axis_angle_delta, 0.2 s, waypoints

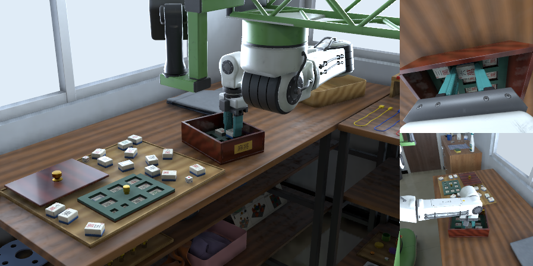R 685 -332 49, 0 0 -100, -96 27 0, 39. Base. Camera -253 926 675, 60 -70 -38, -76 -65 -1

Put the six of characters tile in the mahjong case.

position: 0.0 0.0 -1.5; rotation: -0.12 -0.16 0.98 0.7; gripper: 2.8
base: 0.0 0.0 0.0
